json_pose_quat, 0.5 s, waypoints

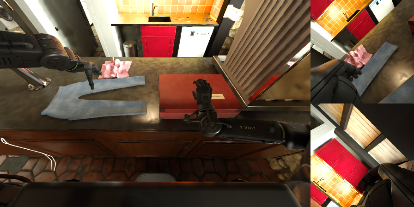R 501 -193 199, 90 -1 -44, 44 -1 90, 36, tips 13 15 104, 18 64 105, 3 63 105, -10 65 102, -23 66 91. L 515 278 234, 0 0 -100, -100 0 0, 81, tips 13 10 103, 18 -89 104, 3 -90 105, -11 -90 102, -24 -88 86. Base. Head 0 52. Camera 129 0 551, 61 0 -79, 0 -100 0
{"right": {"position": [0.501, -0.193, 0.199], "rotation": [0.374, 0.604, 0.597, 0.373], "gripper": 0.036, "thumb": [0.013, 0.015, 0.104], "index": [0.018, 0.064, 0.105], "middle": [0.003, 0.063, 0.105], "ring": [-0.010, 0.065, 0.102], "little": [-0.023, 0.066, 0.091]}, "left": {"position": [0.515, 0.278, 0.234], "rotation": [0.002, 0.707, -0.707, 0.000], "gripper": 0.081, "thumb": [0.013, 0.010, 0.103], "index": [0.018, -0.089, 0.104], "middle": [0.003, -0.090, 0.105], "ring": [-0.011, -0.090, 0.102], "little": [-0.024, -0.088, 0.086]}, "base": [0.000, 0.000, 0.000], "head": [0.001, 0.906]}

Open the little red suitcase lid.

{"right": {"position": [0.400, -0.221, 0.154], "rotation": [0.432, 0.563, 0.559, 0.429], "index": [0.018, 0.064, 0.104]}, "left": {"position": [0.514, 0.278, 0.234]}}
